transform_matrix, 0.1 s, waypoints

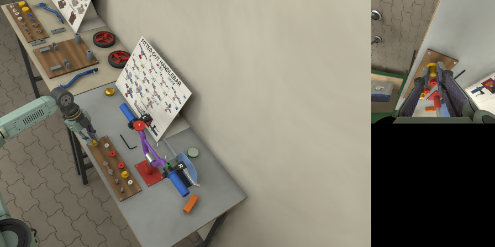R 620 377 58, 26 -32 -91, 88 46 10, 16. Base. Camera 354 -441 1263, 44 45 -78, 82 -56 14
matrix: -0.384 0.885 0.264 0.620 0.830 0.456 -0.322 0.377 -0.406 0.096 -0.909 0.058; gripper: 0.016
base: 0.000 0.000 0.000

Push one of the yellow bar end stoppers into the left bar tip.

matrix: -0.363 0.897 0.251 0.617 0.891 0.413 -0.188 0.387 -0.272 0.156 -0.950 0.061; gripper: 0.000
base: 0.000 0.000 -0.001
